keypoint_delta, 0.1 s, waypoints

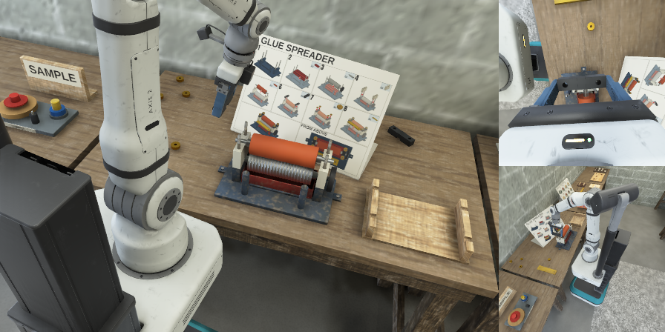R -29 559 847, -22 97 7, 30 -1 96, 87. Base. Camera 794, 4 67 74, 100 -6 0

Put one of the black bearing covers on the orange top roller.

R526503495503501513508502489 B501500500
